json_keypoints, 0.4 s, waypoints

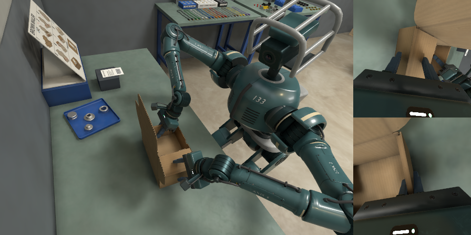R 456 -107 22, 47 -2 -89, -5 -100 0, 9. L 463 124 82, 29 -56 -77, -4 -82 58, 55. Base. Camera 673 428 717, -35 -61 -71, -90 42 9
{"right": {"points": [400.3, -104.4, 128.7, 456.8, -92.2, 22.5, 455.5, -121.0, 22.4]}, "left": {"points": [428.3, 191.8, 174.8, 461.8, 93.9, 103.4, 464.5, 154.8, 60.3]}, "base": [0.0, 0.0, 0.000]}

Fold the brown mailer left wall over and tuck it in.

{"right": {"points": [400.0, -106.8, 119.3, 456.8, -98.5, 13.4, 456.0, -118.5, 13.3]}, "left": {"points": [414.4, 155.5, 160.4, 461.0, 81.1, 71.3, 463.7, 147.0, 45.7]}, "base": [0.1, -0.1, 0.000]}
